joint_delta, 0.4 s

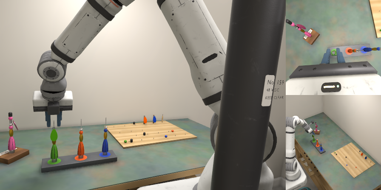R joints -51 24 111 -44 31 83, 479 381 163, 49 2 -87, 5 -100 0, 20. Torso joints 496. Base. Camera -245 342 376, 92 -36 -15, -35 -93 6

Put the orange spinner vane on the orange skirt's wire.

R536439469596555356500 B500500500
